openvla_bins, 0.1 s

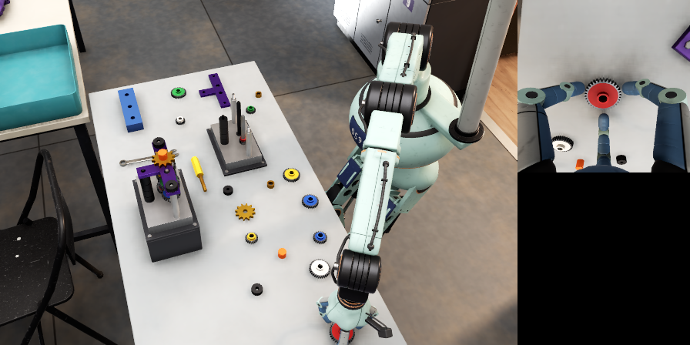R 188 355 1200, -1 67 74, -95 22 -21, 61, tips 0 -39 140, 33 19 140, -33 19 140. Base. Camera 1147, 1 -67 -75

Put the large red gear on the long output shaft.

128 129 130 128 128 128 100 128 129 128 128 128 130 127 129 130 128 128 128
